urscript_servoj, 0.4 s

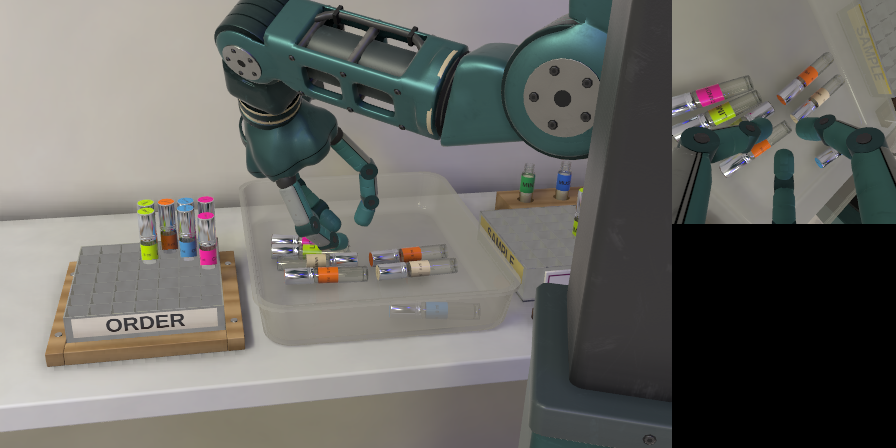R joints -74 12 86 -32 -79 -168, 280 307 67, 24 -43 -87, -62 -75 20, 25, tips 0 -21 152, 18 10 152, -18 10 152. Torso joints 812. Base. Camera -459 135 427, 88 21 -43, 24 -97 1
servoj([-1.2960, 0.2043, 1.5095, -0.5605, -1.3796, -2.9301])
rq_move(213)
set_thumb([0.000, -0.021, 0.152])
set_index([0.018, 0.010, 0.152])
set_middle([-0.018, 0.010, 0.152])
set_torso([0.812])
set_base([0.000, 0.000, 0.0000])

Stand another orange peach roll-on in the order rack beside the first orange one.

servoj([-1.3052, 0.2437, 1.3959, -0.5687, -1.3700, -2.9775])
rq_move(212)
set_index([0.018, 0.011, 0.152])
